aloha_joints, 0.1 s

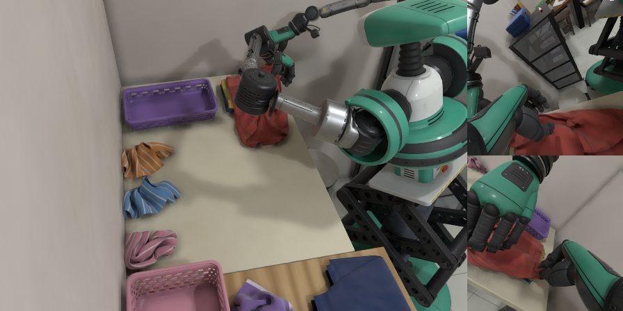R joints 137 35 -129 90 -32 23 139, 643 -43 868, 14 22 -97, 51 82 26, 0, tips 14 43 124, 22 51 126, 4 50 125, -13 47 121, -28 49 110. L joints 126 35 -107 91 135 -65 -63, 520 37 864, 3 5 -100, 30 95 5, 28, tips 15 -26 124, 21 -69 125, 4 -69 125, -13 -70 122, -27 -72 109. Torso joints 119. Base. Camera -289 1068 1772, 51 -51 -69, -70 -71 0
[2.202, 0.614, -1.867, 1.589, 2.352, -1.141, -1.098, 0.30, 0.015, -0.026, 0.124, 0.021, -0.069, 0.125, 0.004, -0.069, 0.125, -0.013, -0.070, 0.122, -0.027, -0.072, 0.109, 2.387, 0.613, -2.251, 1.568, -0.553, 0.406, 2.430, 0.00, 0.014, 0.043, 0.124, 0.022, 0.051, 0.126, 0.004, 0.050, 0.125, -0.013, 0.047, 0.121, -0.028, 0.049, 0.110, 0.119, 0.000, 0.000, 0.000]

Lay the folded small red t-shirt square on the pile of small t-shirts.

[2.197, 0.521, -1.876, 1.528, 2.322, -1.192, -1.152, 0.28, 0.015, -0.026, 0.124, 0.021, -0.069, 0.125, 0.004, -0.069, 0.125, -0.013, -0.069, 0.122, -0.027, -0.071, 0.109, 2.391, 0.614, -2.252, 1.570, -0.553, 0.406, 2.432, 0.00, 0.018, 0.066, 0.114, 0.020, 0.037, 0.120, 0.005, 0.043, 0.122, -0.013, 0.047, 0.122, -0.028, 0.049, 0.110, 0.118, 0.000, 0.000, 0.000]
